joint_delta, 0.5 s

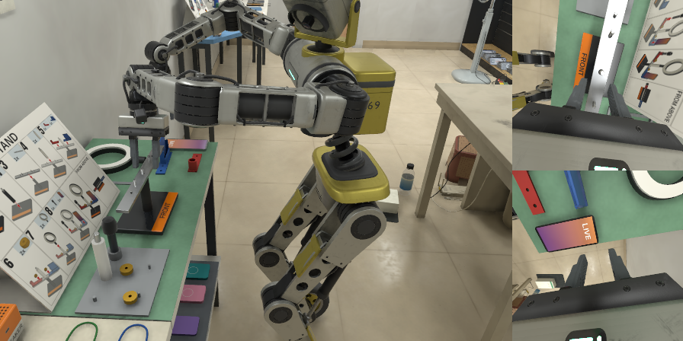R joints 110 54 -123 94 -79 73 -50, 468 -315 897, 0 0 -100, 99 -11 0, 40. L joints 99 13 -102 81 92 -94 -34, 485 69 937, 5 25 -97, 98 -18 0, 39. Torso joints 378. Base. Camera 324 1006 1472, -11 -85 -52, -99 12 1

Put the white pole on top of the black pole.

R501500500500500501500500 L545605522522534482745506
